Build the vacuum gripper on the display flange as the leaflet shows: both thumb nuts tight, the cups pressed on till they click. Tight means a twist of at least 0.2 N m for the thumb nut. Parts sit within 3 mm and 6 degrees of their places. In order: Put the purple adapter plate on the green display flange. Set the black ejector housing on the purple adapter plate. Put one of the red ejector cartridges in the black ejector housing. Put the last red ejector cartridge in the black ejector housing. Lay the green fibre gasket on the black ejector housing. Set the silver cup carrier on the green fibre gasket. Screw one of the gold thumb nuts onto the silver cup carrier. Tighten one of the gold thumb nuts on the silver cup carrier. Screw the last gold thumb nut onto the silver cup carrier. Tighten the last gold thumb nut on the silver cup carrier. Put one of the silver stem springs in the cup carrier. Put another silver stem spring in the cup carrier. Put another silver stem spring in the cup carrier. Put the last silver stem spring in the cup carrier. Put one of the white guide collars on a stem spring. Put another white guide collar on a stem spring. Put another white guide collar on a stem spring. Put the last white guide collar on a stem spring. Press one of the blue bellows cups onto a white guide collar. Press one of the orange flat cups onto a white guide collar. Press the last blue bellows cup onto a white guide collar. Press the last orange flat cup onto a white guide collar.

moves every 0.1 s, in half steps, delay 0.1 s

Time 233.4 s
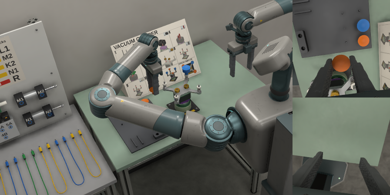C542 R577800608500600500589500545084e659728631 L478803591499600501454499589039e433749518

L646450481e542448572
L644450482e549442574
L636454485e553442573
L612470487
L581490489
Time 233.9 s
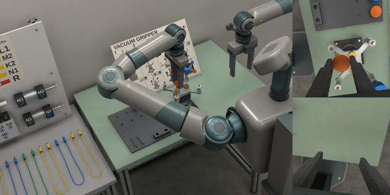C542 R577800608500600500589500545084e659728631 L506793587499600501454499589039e441738532

L546500493
L521504495
L509500497
hold
L504498499
